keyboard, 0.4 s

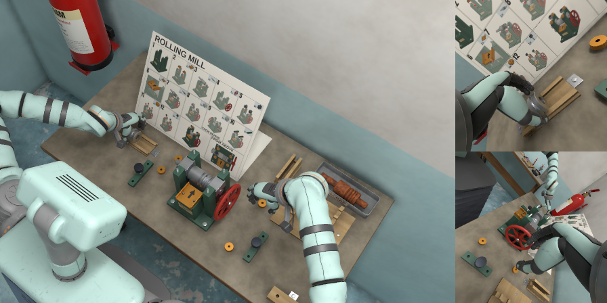R 78 1131 505, -1 100 0, -80 -1 59, 36, tips 13 15 104, 18 64 105, 4 63 105. L -304 1294 825, 0 100 0, -58 0 -82, 53, tips 13 -6 104, 18 -72 105, 4 -72 105. Base. Camera 1335, -1 86 51, 100 1 0

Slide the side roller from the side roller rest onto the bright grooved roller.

R> a1 s1 x1 L> f9
